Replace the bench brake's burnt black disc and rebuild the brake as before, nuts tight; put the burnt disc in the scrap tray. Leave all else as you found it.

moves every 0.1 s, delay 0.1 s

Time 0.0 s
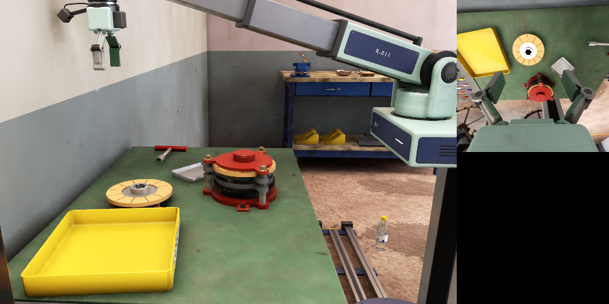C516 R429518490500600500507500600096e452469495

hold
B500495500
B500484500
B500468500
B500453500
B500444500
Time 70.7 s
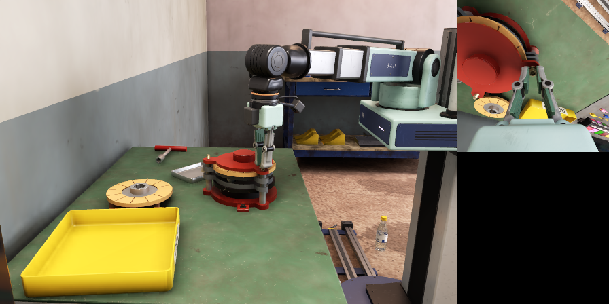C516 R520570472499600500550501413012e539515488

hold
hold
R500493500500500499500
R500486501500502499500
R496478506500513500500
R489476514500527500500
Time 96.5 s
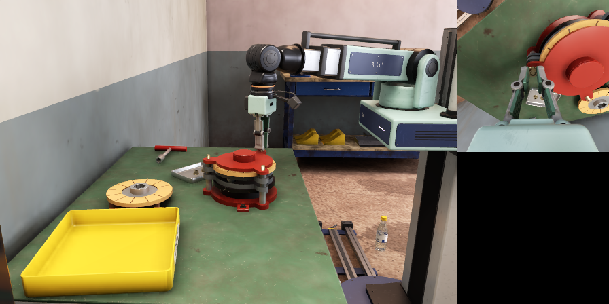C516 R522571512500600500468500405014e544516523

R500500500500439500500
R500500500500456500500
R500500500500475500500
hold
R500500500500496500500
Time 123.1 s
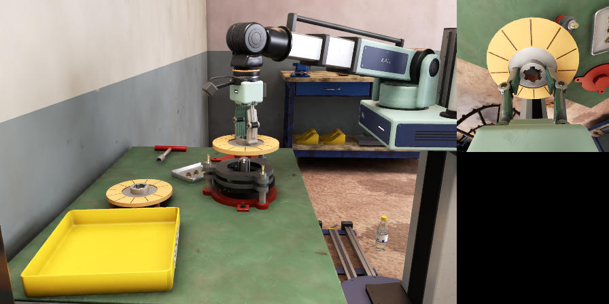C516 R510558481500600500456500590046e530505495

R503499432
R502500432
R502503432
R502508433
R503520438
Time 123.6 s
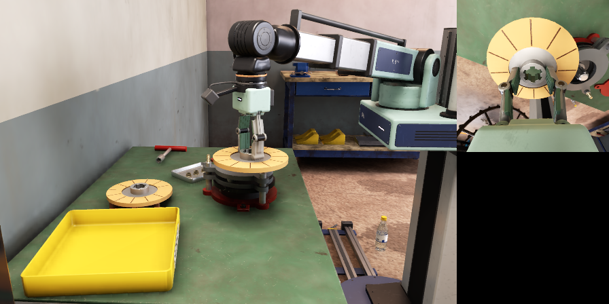C516 R511559448500600501456500590046e529506462

R502533446
R502546459
R501556472
R501558485
R501556494
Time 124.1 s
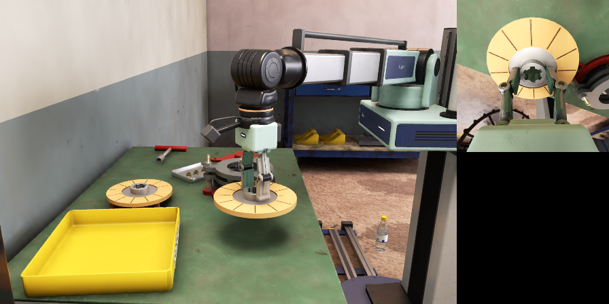C516 R512574429500600501456500590046e529518448

R501543499
R501531500
R500518500
R500511500
R500505500
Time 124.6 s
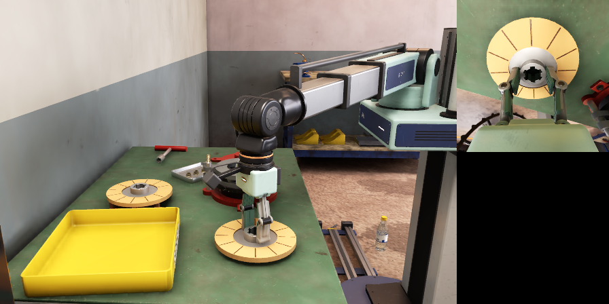C516 R512593428500600500456500590046e529534446

hold
hold
R500501500500500500516
hold
hold
hold
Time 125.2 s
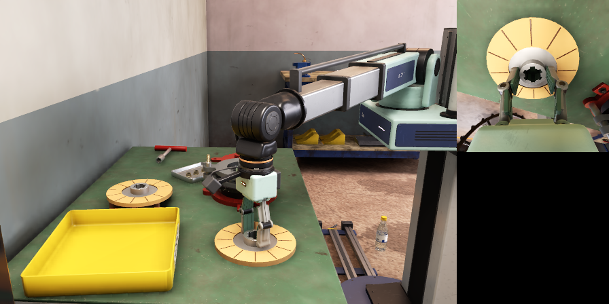C516 R512594428500600500456500590055e529536446

hold
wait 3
R500494500
R500486500
R500475500
R500467501500500500510
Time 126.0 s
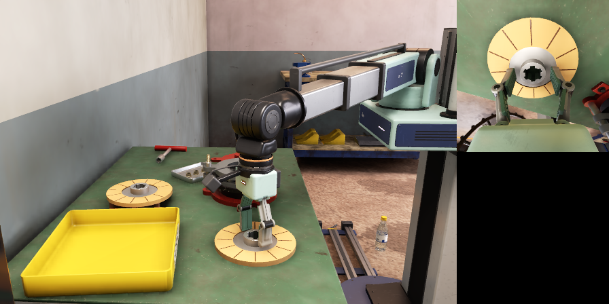C516 R512593428500600500456500590062e529534446

R501456504
R501449509
R502446519
R503449530
R505459543
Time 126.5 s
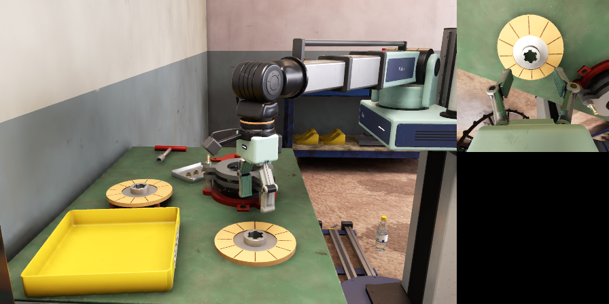C516 R512574430500600500456500590072e529518449

R507469553
R508481559
R508489562
R508496563
R507500563
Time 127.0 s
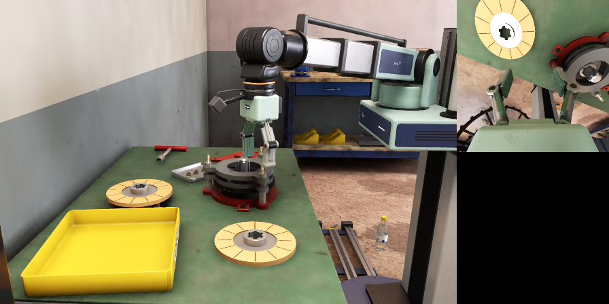C516 R515561452500600500456500590072e533507469

R507508557
R506515548
R504521531
R502521516
R500515505
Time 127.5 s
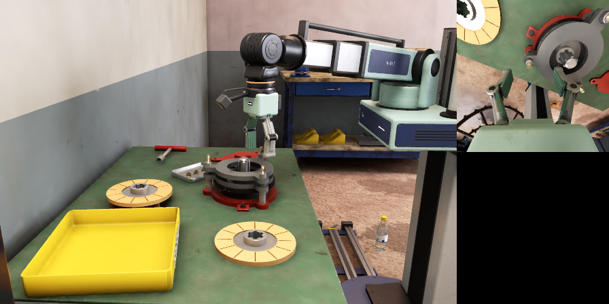C516 R518565475501600500456500590072e537511490

hold
hold
hold
R500506500
R500513500
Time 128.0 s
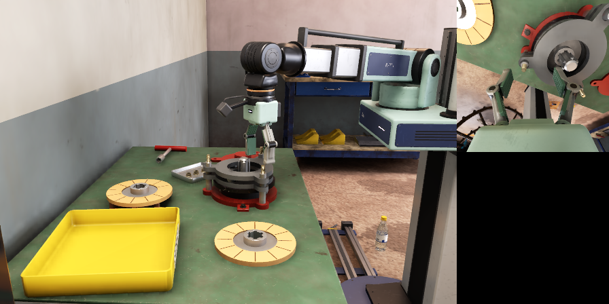C516 R518569476500600500456500590072e537514491

R500521500
R500525500
R500524500
R500519500
R500514500
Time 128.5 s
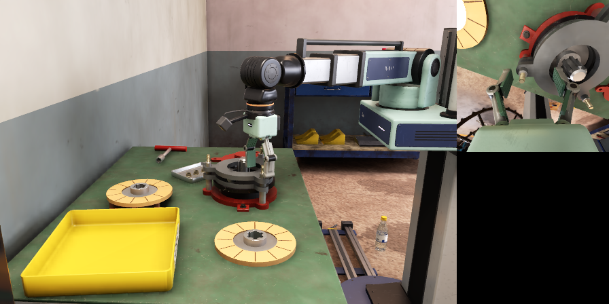C516 R518578476501600500456500590072e537521491

R500509500
R500506500
hold
hold
hold
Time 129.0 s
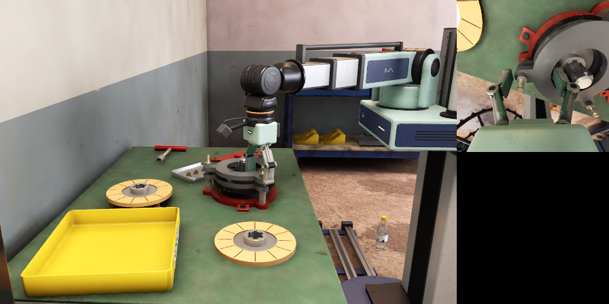C516 R518581476500600500456500590072e537524491

R500500500500500500460
R500500500500500500460
R500500500500500500460
R500500500500500500490
R500500500500500500490
R500500500500500500490
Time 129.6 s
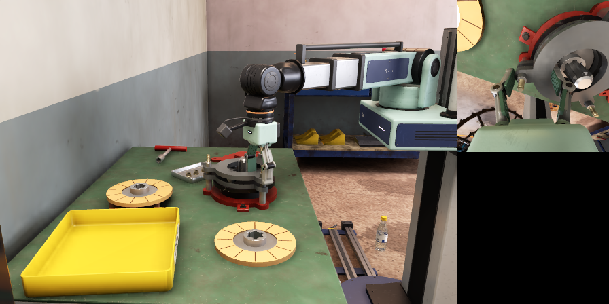C516 R518581476500600500456500590063e537524491

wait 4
R500497500500500501500
R500494500
R500490500
R500486500
R500482500
R500479500
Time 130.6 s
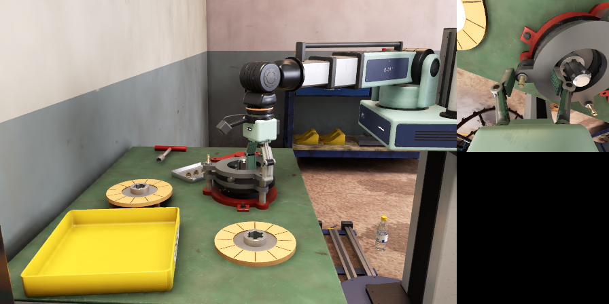C516 R518579476501600498456502590063e537523493

R500475500503500501500
R500475500
R500477500
R501481501
R501487501
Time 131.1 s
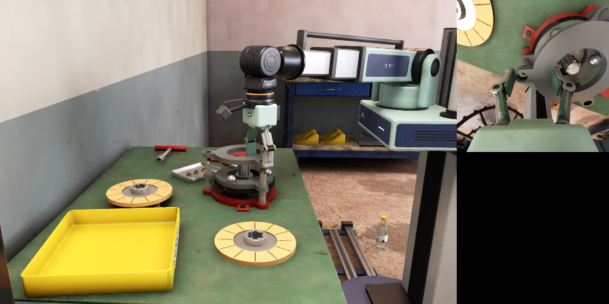C516 R518570476501600499456501590063e537515492

hold
hold
R500497501503500502500
hold
R500497500504500502500
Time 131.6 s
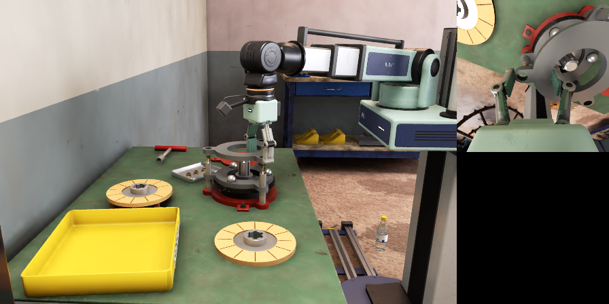C516 R518568476500600499456501590063e537513492

hold
R500496500
R500495500
R500487499502500502500
R501479493
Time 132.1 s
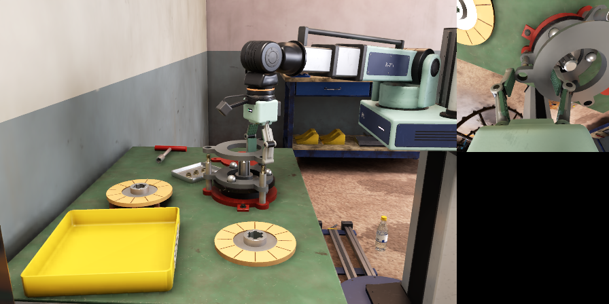C516 R518568476500600500456500590063e537513491

R502477476
R502481457
R502488440
R502493432
R503496430
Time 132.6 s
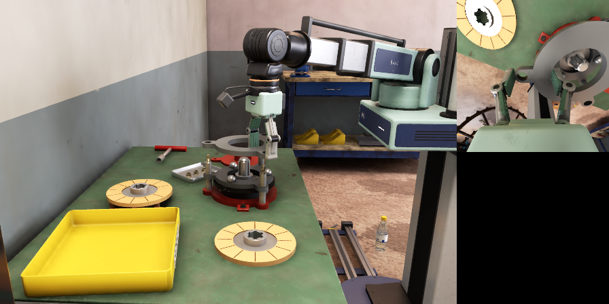C516 R518562461499600500456499590063e537508480

R503497429
R503498430
R503501430
R503510433
R503522437
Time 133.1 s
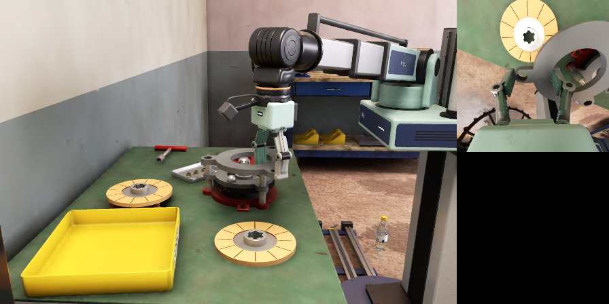C516 R520562431499600500456499590063e536508452

R503537448
R502549461
R501556476
R501556488
R500545496
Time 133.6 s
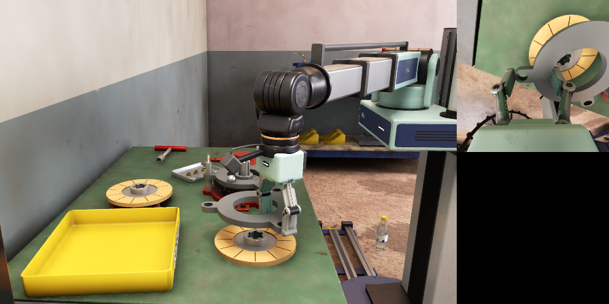C516 R520582411499600500456500590063e536522432

R501532500
R500518501
R500510501
hold
R501500501
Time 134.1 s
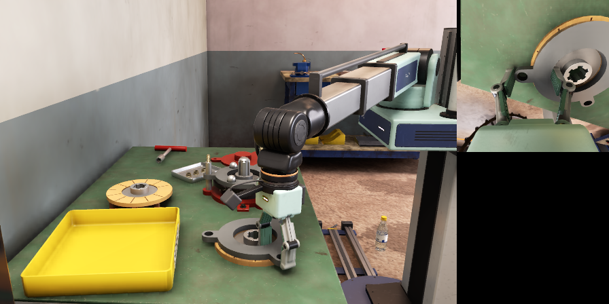C516 R520595411499600500456499590063e536536431

hold
hold
R500497500
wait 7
R500500500500500500510
R500500500500500500509
hold
R500500500
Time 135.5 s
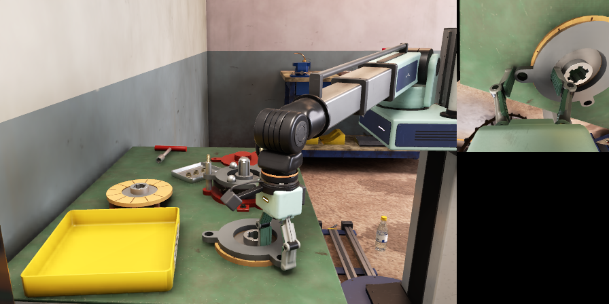C516 R520595411499600500456500590072e536536431

hold
hold
R501494501
R500488501
R500477501
R500468501
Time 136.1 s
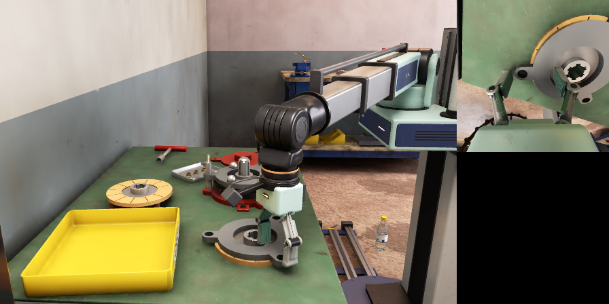C516 R520592411499600500456499590072e536535431

R500455505
R500446511
R499444523500500499500
R499449536
R498459549
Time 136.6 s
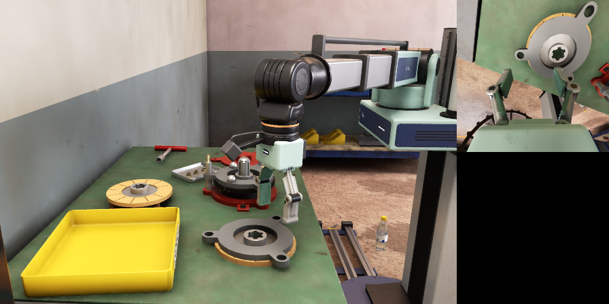C516 R520572416499600500456500590072e536519434

R498469558
R498480563
R498488566
R498495567500500500500
R497498568
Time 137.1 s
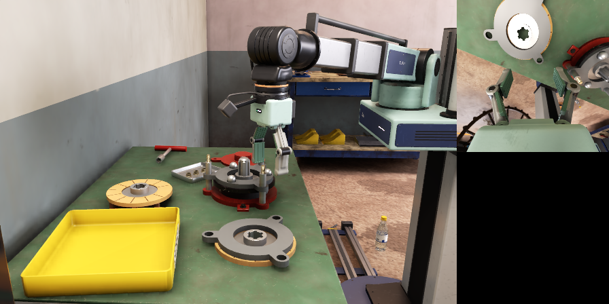C516 R519561441500600500456500590072e536507456

R497499568
R497501567
R498507562
R499514554
R499520536
